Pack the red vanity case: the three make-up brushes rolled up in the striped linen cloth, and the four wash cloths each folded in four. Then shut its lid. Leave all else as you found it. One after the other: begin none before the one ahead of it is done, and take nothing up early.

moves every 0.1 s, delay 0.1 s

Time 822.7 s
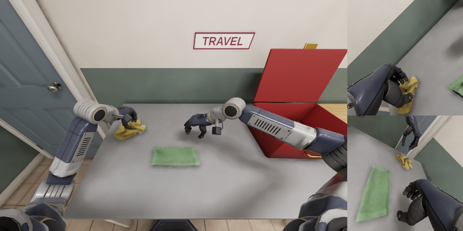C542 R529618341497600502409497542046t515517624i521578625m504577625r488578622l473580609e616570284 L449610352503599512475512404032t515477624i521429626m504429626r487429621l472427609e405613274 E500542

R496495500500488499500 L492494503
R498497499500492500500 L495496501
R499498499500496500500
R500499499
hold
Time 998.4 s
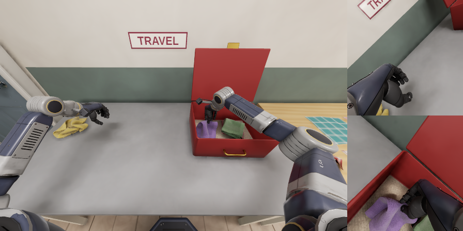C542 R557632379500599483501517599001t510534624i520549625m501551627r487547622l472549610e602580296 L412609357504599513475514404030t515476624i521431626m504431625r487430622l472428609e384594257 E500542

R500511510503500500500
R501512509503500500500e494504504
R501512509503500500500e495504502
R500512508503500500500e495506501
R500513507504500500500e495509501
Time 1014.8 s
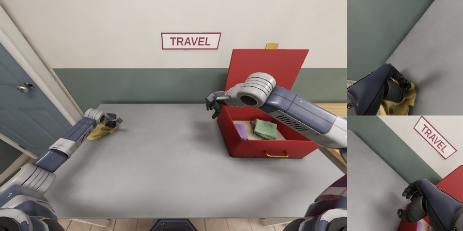C542 R547589349498599513483486598036t515522624i521572625m504573625r487573621l472575609e620563278 L402649382479598504499504400000t513455620i521453625m506451625r487453622l472451609e395599277 E500542

hold
L499494499500500499500t505482491i498515493m498507496r500498500l499498501
L498489498499500498500t503499499i500498499m498494500r500492500l497490502
L497483498499499497500t502521504i501478502m498477501r499475501l499474501
L496479499500499496500t502529504i501473501m500473501r499475500l501476500
L494478500500500496500i502472501r501481500l502482499
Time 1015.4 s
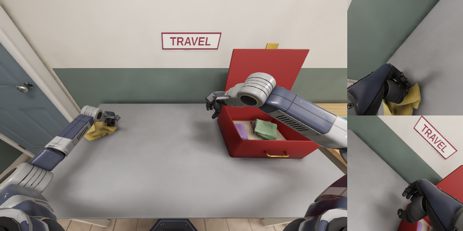C542 R547589349498599513483487598036t515522624i521572625m504573625r487573621l472575609e620563278 L401642382483599503500503400020t515470623i522437626m504433626r487433623l471430611e394596277 E500542

L492480500500501496500t500514501i499486499m500489499r501490499l502492499
L490481500500500495500r501495500l501495499
L487482500500500495500m500498500
L484483501500500495500
L481484501500500495500e497488503
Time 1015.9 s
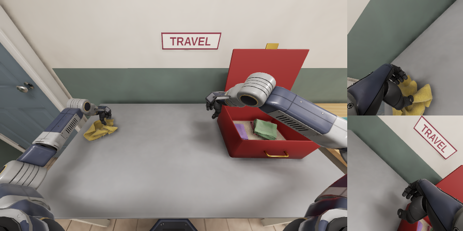C542 R547589349498599513483486598036t515522624i521572625m504573625r487573621l472575609e620563278 L395632383492600503500503400046t515484624i521423625m504422625r488423622l473421609e393592278 E500542

L480485501500500495500
L478485501501500496500
L482489501501500497500
L487493500500500497500
L494497500
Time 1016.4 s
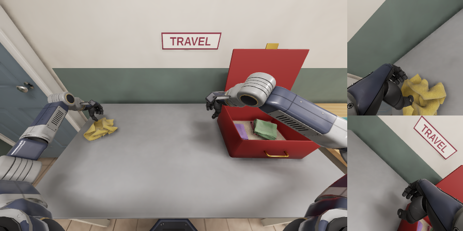C542 R548589349498599513483486598036t515522624i521572625m504573625r487573621l472575609e620563278 L385626384500600503500503400046t515484624i521423625m504422625r488423622l473420609e392587279 E500542

hold
hold
hold
hold
L505501497500500502500
L510504496500500503500
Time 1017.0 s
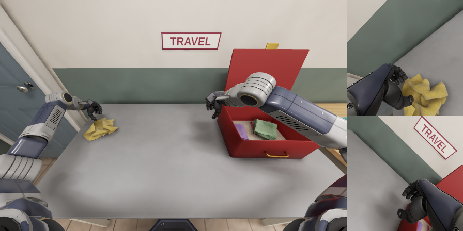C542 R548589349498599513483486598036t515522624i521572625m504573625r487573621l472575609e620563278 L385626383499600503500503400046t515484624i521423625m504422625r488423622l473420609e392587279 E500542

L515507495500500503500
L518509494500500504500
L518511493500500505500
L517512494501500505500e499506495
L517513495501500505500
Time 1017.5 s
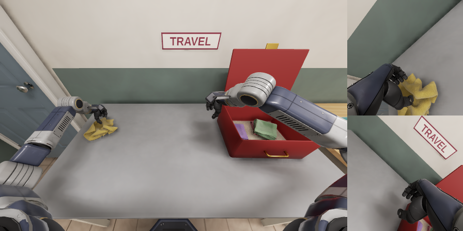C542 R547589349498599513483486598036t515522624i521572625m504573625r487573621l472575609e620563278 L393632381491600504500504400046t515484624i521423625m504422625r488423622l473420609e391592276 E500542

L516513495500500505500
L516514494
L515514494500500502500
L512515495
L509517497
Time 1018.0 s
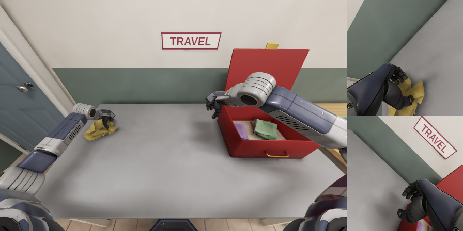C542 R547589349498599513483486598036t515522624i521572625m504573625r487573621l472575609e620563278 L401640379485599504500504400046t515484624i521423625m504422625r488423622l473420609e392596274 E500542

L505519498
L502519499
L501515499
L500510499
L500505499
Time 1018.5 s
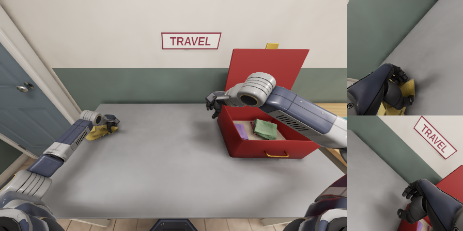C542 R547589349498599513483486598036t515522624i521572625m504573625r487573621l472575609e620563278 L402649378485599504500504400046t515484624i521423625m504422625r488423622l473420609e395601273 E500542

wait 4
L500500499
hold
hold
hold
Lt500495500i500505500m500505500r500506500l500505500
hold
Lt500495500m500505500
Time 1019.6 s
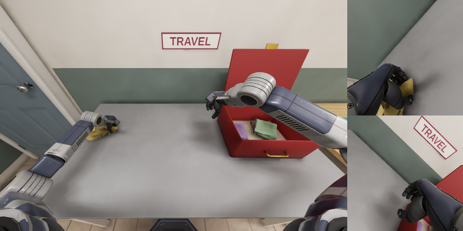C542 R547589349498599513483486598036t515522624i521572625m504573625r487573621l472575609e620563278 L402650378485599504500504400040t515481624i521426625m504426625r488427622l473424609e395601273 E500542

L500500499t500496500i500505500m500505500r500506499l500505500
Lt500496500m500505500r500506500l500505500
Lt500496500i500504500m500505500r500506500l500505500
Lt500496500i500505500m500505500r500505500l500505500
Lt500496500m500505500r500506500l500505500
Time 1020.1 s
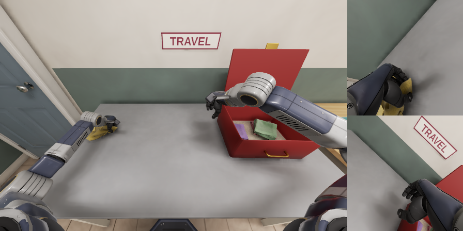C542 R547589349498599513483486598036t515522624i521572625m504573625r487573621l472575609e620563278 L402650378485599504500504400028t515476624i521432625m504433625r488434622l472431609e395601273 E500542

Lt500496500i500505500m500505500r500506500l500505500
L501500499t500495500i500505500m500505500r500506500l500505500
Lt500495500i500505500m500505500r500506499l500505500
L500500499t500494500i500505500m500505500r500506499l500505500
Lt500494500i500505500m500506500r500506500l500505500
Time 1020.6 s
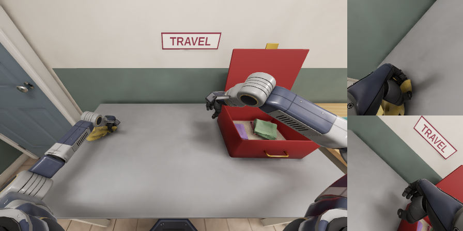C542 R547589349498599513483486598036t515522624i521572625m504573625r487573621l472575609e620563278 L402650378485599504500504400017t515472625i521439625m504440626r488443622l472439609e395601273 E500542

Lt500493500i500505500m500506500r500505500l500506500
Lt500492500i500506500m500506500r500505500l500506500
Lt500493499i500506500m500507499r500506499l500506500
Lt500496499i500507500m500507499r500506499l500506500
Li500507499m500508499r500506499l501505500
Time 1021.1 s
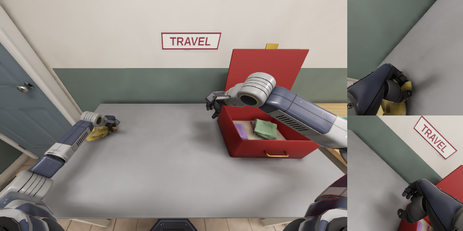C542 R547589349498599513483486598036t515522624i521572625m504573625r487573621l472575609e620563279 L402650378485599504500504400009t515470626i521445626m504446626r487449622l472447610e395601273 E500542

Li500508498m500502499
Lt501480494i499509496m501505497
Lt503466488i498514494m501508495
Lt504457480i498519490m501511494
Lt504459481
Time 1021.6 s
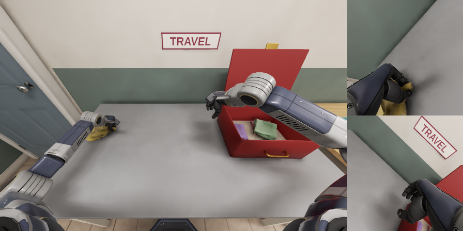C542 R547589349498599513483486598036t515522624i521572625m504573625r487573621l472575609e620563279 L402650378485599504500504400004t516467625i520449626m503448626r487452622l473451609e395601273 E500542

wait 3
Li499521490
hold
Lm502511494
hold
Lt504461481
L501502499
hold
hold
R499500499500500501500 L500495499500500499500
R498500499499500503500 L499488499
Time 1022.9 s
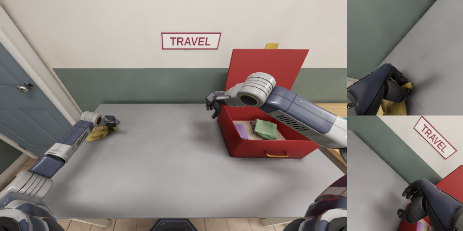C542 R547589349497599513483486598036t515522624i521572625m504573625r487573621l472575609e620563279 L402649378486599504500504400003t516466625i521448626m504448626r487452622l473451609e395601273 E500542

R498499499499500504500 L498479498501500498500
R498499499499500504500 L498473497501500497500
R497499498499500505500 L498472496
R497499498499500505500 L499472496500500498500e494487501
R497500499499500505500 L499473496500500497500e494487501
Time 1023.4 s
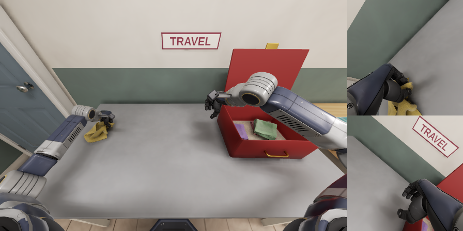C542 R545589348489599511485487598036t515522624i521572625m504573625r487573621l472575609e620566278 L401636377490599504500504400003t516466625i521448626m504448626r487452622l473451609e392597272 E500542

R497500499499500505500 L499473496501500498500e495489500
R497500499499500505500 L500473496501501499500e495490499
R497499498498500505500 L502473495501502499500
R496499498498500505500 L503473494502502499500
R496500498499500505500 L504472493502502498500
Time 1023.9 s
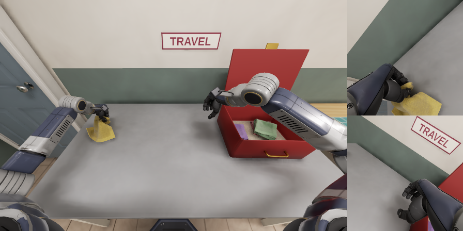C542 R543589348480598508486489598036t515522624i521572625m504573625r487573621l472575609e620569278 L402622375493599507498507400002t516466625i521448626m504448626r487452622l473451609e389591271 E500542

R496500498499500505500 L504472492501502498500
R496500498499500505500 L505472492502502499500
R496499498499500505500 L506473491502502499500e495490497
R496499498499500505500 L507474491501502499500e495488498
R496500497498501505500 L508475491501502499500e496490498
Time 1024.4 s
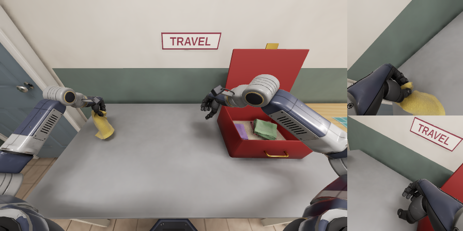C542 R540589348470595506487490599036t515522624i521572625m504573625r487573621l472575609e620573278 L405607371495599510494510401002t516465625i521448626m504448626r487452622l473451609e386586269 E500542

R496500497498501505500 L508475491502502499500e497493498
R495500498499500505500 L508476490502501499500e497493498
R495500498499500505500 L509478490502502499500e497492498
R495500497499500505500 L510479490501503498500
R495500497499500505500 L510480490501503498500
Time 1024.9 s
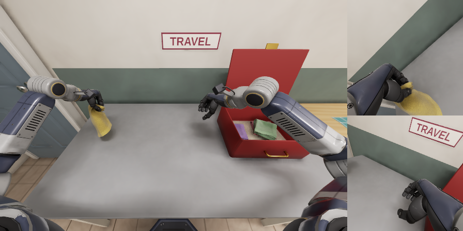C542 R537589347461592504488491599036t515522624i521572625m504573625r487573621l472575609e620577277 L410594366498599514490514401002t516465625i521447626m504448626r487452622l473451609e384582268 E500542

R495500497498500506500 L512480490502503499500
R494500497498500506500 L514481490502503499500
R494500498499500506500 L516481489501503499500
R493500497499500506500 L518481488501503499500
R493500497498501507500e499507499 L520482488501503499500
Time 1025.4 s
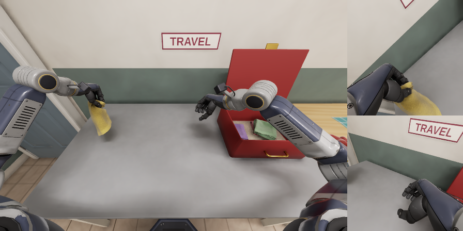C542 R533590346451587501489493599036t515522624i521572625m504573625r487573621l472575609e619581277 L418584361501599517485517403002t516465625i521447626m504448626r487452622l473451609e383579268 E500542

R493500497498501507500e499506499 L521483488501504499500
R493500497499500506500 L522483488502504499500
R492501497499500506500 L522484488502503499500e500492503
R491501497499500506500 L523486488501503499500e500490504
R492500497499500506500 L523487488501503499500
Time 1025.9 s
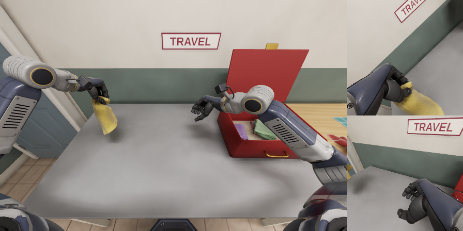C542 R528590345441581499491495599036t515522624i521572625m504573625r487573621l472575609e618585277 L430575355504598519479520404002t517465625i521447626m504448626r487452622l473451609e383575269 E500542

R492500496498500506500 L523488489501504499500
R491501496498500506500 L523489489502504499500
R490501497499500506500 L523491489502503499500
R490501497499501506500 L523493489501503500500
R490501497498501506500 L523493490501503500500e502492506
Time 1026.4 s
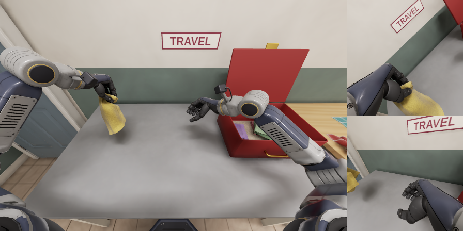C542 R522590343432573497492497600036t515522624i521572625m504573625r487573621l472575609e616591277 L443570349506597522474523406002t517465625i521447626m504448626r487452622l473451609e384572272 E500542

R490501497498500506500 L524493491501503499500
R489501497499500505500 L525494490501503499500
R488501497499501505500 L525495490501503500500
R488501497499501506500 L525496491501503500500
R488501497498500505500e496506503 L525497491501503500500
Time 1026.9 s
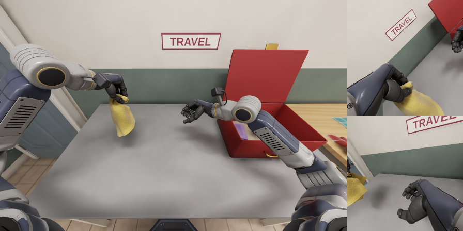C542 R515591342424565495493499600036t515522624i521572625m504573625r487573621l472575609e613596277 L456568345508597523469525408002t517465625i521447626m504448626r487452622l473451609e387569277 E500542

R491500498499500504500e497502503 L520497493501502500500
R494500498499501503500 L514498495
R497500498 L507499497500501499500
hold
hold
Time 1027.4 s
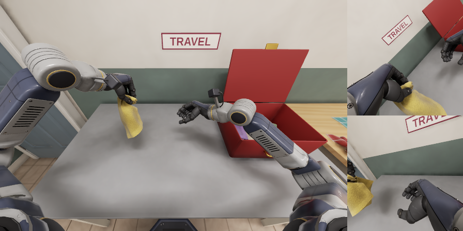C542 R512591342421562495494500600036t515522624i521572625m504573625r487573621l472575609e612597278 L463567343510597524467526409002t517465625i521447626m504448626r487452622l473451609e389568281 E500542

hold
hold
hold
hold
hold
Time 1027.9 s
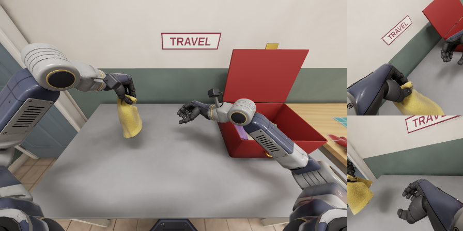C542 R512591342421562495494500600036t515522624i521572625m504573625r487573621l472575609e612597278 L463567343510597524467526409002t517465625i521447626m504448626r487452622l473451609e389568280 E500542

hold
hold
hold
hold
hold
